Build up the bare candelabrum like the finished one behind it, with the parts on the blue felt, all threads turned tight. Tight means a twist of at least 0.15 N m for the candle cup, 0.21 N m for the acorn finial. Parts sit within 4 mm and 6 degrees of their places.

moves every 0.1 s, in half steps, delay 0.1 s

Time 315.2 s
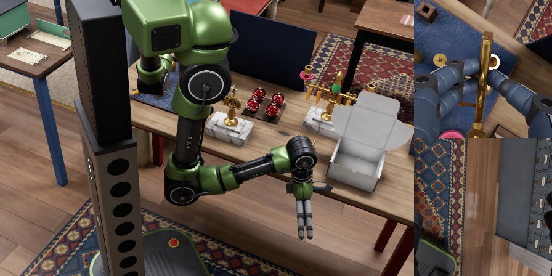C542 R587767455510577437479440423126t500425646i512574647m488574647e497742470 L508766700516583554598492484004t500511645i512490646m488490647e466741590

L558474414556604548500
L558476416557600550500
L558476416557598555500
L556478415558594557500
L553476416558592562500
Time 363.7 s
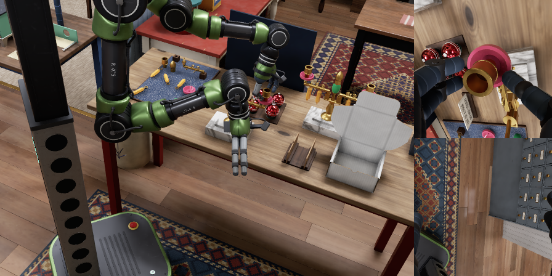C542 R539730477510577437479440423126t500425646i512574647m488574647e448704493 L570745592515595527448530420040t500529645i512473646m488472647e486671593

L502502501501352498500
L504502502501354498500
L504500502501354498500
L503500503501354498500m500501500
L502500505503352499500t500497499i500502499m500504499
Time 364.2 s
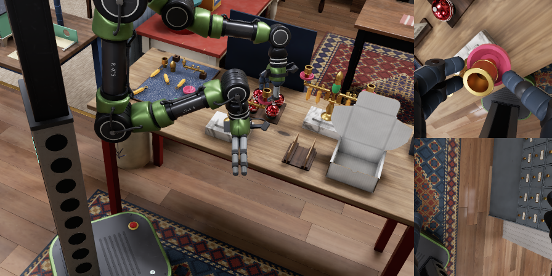C542 R539730477510577437479440423126t500425646i512574647m488574647e448704493 L571745592482595527548532418040t500529645i512473646m488472647e487670593

L502500505503360497500t500497500i500503500m500504500
L500500504502402496500t500489501i500511501m500511500
L499500502502450496500t500499500i500500501m500501500
Lt500494499i500504499m500505499
L496502498500506500500t500499500i500505500m500501500
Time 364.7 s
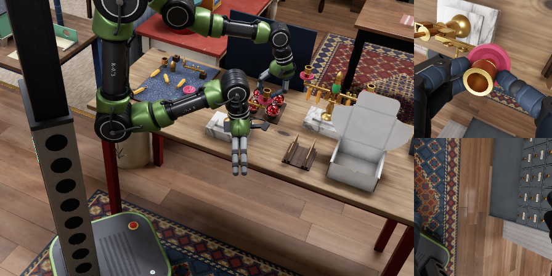C542 R539730477510577437479440423126t500425646i512574647m488574647e448704493 L571745592470595509592532476028t500523645i512478647m488478647e487670593

L494502498499550502500t500495499i500505499m500504499
L493502495497598501500t500492497i500506498m500507498
L492502494497632501500t500489496i500507497m500508497
L491502496497644501500i500507498m500508498
L490502498497646501500t500489497i500508498m500508498
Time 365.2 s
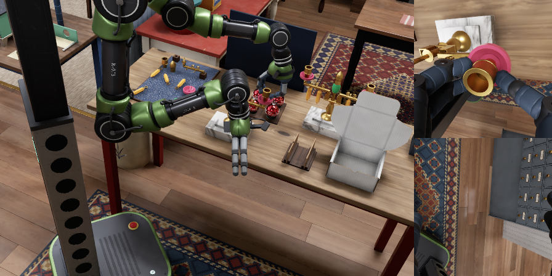C542 R539730477510577437479440423126t500425646i512574647m488574647e448704493 L571746592478595523564532430023t500521644i512481646m488481646e487670593

L489500500497648501500
L489502500497648501500
L488502502497648501500
L490502504497648503500
L491500507497646503500
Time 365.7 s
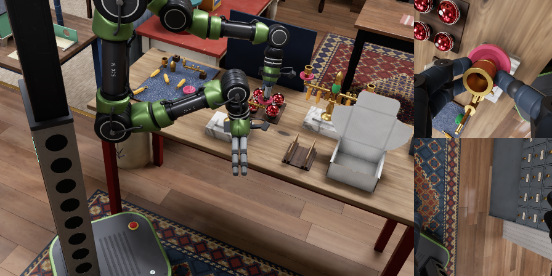C542 R539730477510577437479440423126t500425646i512574647m488574647e448704493 L570746592510595529465531412022t500520645i512480647m488481646e485672593

L492502508497646503500
L492502508497646501500
L495502507497648501500
L497502507499648502500
L499500508499648502500
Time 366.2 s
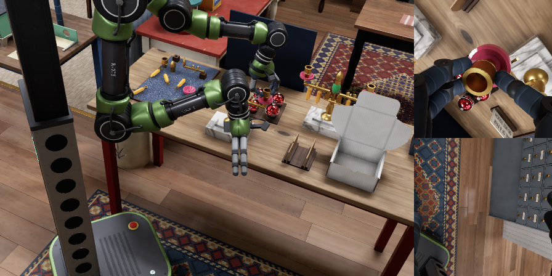C542 R539730477510577437479440423126t500425646i512574647m488574647e448704493 L570746593529596503405529492022t500520645i512480647m488480646e485672594

L499500506499646502500
L502500505497646501500
L503500503497648501500
L503500503498648499500
L504500502498648499500
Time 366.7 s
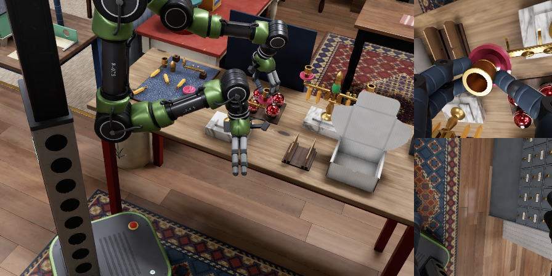C542 R539730478510577437479440423126t500425646i512574647m488574647e448704493 L570746593513596474450529582022t500520645i512480647m488480647e486671594

L504502500498648499500
L505502498498648499500
L503502497498648499500
L503502497498646499500
L502502494498646499500
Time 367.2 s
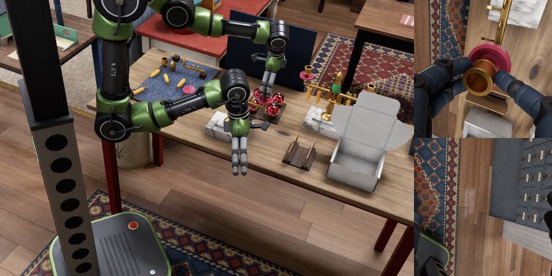C542 R539730478510577437479440423126t500425646i512574647m488574647e448704493 L571746593481595475551531580022t500520645i512480647m488480646e487670594

L502502494498638499500
L501502498499598497500
hold
L497500501500516500500t500491497i500509497m500509497
hold
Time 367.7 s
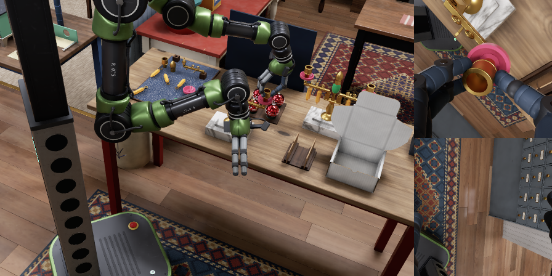C542 R539730477510577437479440423126t500425646i512574647m488574647e448704493 L571746593469595494592531522022t500520645i512480647m488480646e488669593

L497500501500500500500
hold
hold
Lt500493498i500507498m500507498
L496500500500492500500t500498499i500502499m500502499
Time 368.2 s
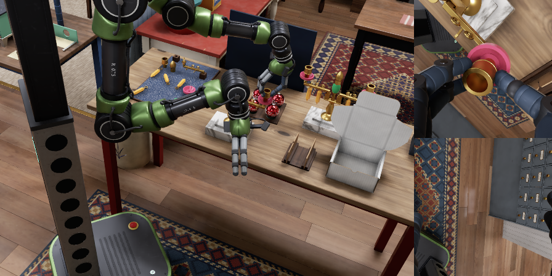C542 R539730477510577437479440423126t500425646i512574647m488574647e448704493 L571746593469595494592531522022t500520645i512480646m488480646e487670593

L494500504500452500500t500501500i500499500m500499500
L493500506500404500500t500502500i500498500m500498500
L491502507502368501500t500503500i500496500m500497500
L491502507503356499500t500504500i500495500m500496500
L491502505503354499500t500506500i500494500m500494500
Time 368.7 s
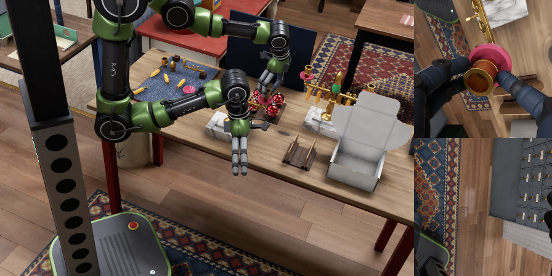C542 R539730477510577437479440423126t500425646i512574647m488574647e448704493 L571746593479595476558531575030t500524645i512477647m488477647e487670594

L491500505503352499500
L490500502503352499500
L491500501504352500500
L492500499504354500500
L493500497502354501500
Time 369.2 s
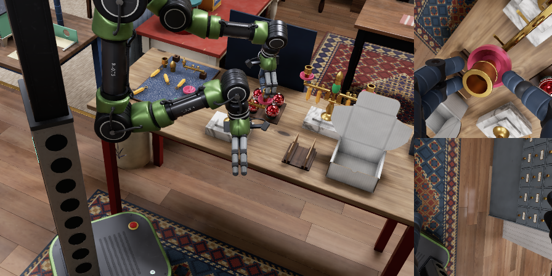C542 R539730477510577437479440423126t500425646i512574647m488574647e448704493 L570746593512596473458529586039t500529645i512472647m488472647e485672594

L493502497502354501500
L493502495502352501500
L493500495502352501500
L496500494503352499500
L497500497503354499500
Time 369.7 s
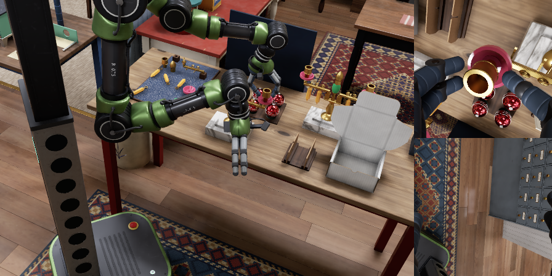C542 R539730477510577437479440423126t500425646i512574647m488574647e448704493 L570746592529596500404529501040t500529645i512472647m488472647e485672593

L498502495502354501500
L500500496500352500500
L502500496501352498500
L503500499503352499500
L503500499503354499500
